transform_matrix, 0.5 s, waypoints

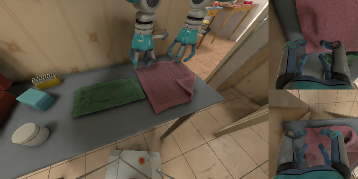R 562 -200 838, 0 0 -100, -89 46 0, 50, tips 0 -32 123, 32 0 123, 0 31 123, -32 0 123. L 503 -17 839, 0 0 -100, -46 -89 0, 50, tips 0 32 123, 32 0 123, 0 -32 123, -32 0 123. Base. Head 2 50. Camera 153 3 1074, 64 2 -77, 3 -100 0
right matrix: -0.457 -0.889 0.002 0.562 -0.889 0.457 0.004 -0.200 -0.004 0.000 -1.000 0.838; gripper: 0.050; thumb: 0.000 -0.032 0.123; index: 0.032 0.000 0.123; middle: 0.000 0.031 0.123; ring: -0.032 0.000 0.123
left matrix: 0.889 -0.458 -0.001 0.503 -0.458 -0.889 0.001 -0.017 -0.001 -0.001 -1.000 0.839; gripper: 0.050; thumb: 0.000 0.032 0.123; index: 0.032 0.000 0.123; middle: 0.000 -0.032 0.123; ring: -0.032 0.000 0.123
base: 0.000 0.000 0.000
head: 0.034 0.874

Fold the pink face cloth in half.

right matrix: -0.469 -0.883 0.002 0.562 -0.883 0.469 0.010 -0.196 -0.010 0.003 -1.000 0.812; middle: 0.000 0.032 0.123
left matrix: 0.882 -0.470 -0.005 0.502 -0.470 -0.882 0.005 -0.015 -0.007 -0.002 -1.000 0.813; index: 0.031 0.000 0.123
